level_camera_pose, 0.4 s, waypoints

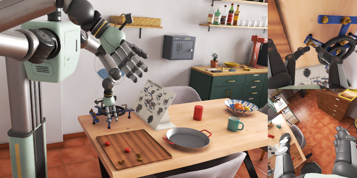R 31 148 760, 80 60 1, -13 19 -97, 126, tips 0 -75 145, 23 74 147, 0 74 147, -23 74 147. L -131 669 1573, 3 97 24, -38 -21 90, 15, tips 0 18 144, 23 -103 129, 0 -14 146, -23 -101 130. Base. Camera 789, 2 29 96, 100 -6 0
R508537440580560501487519403126t500500500i500500500m500500500r500500500 L467667643503597524462479590015t500500500i500500500m500500500r500500500 B500500500

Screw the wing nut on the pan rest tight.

L467670643503597524422487561007t500497500i500500501m500502500r500499499
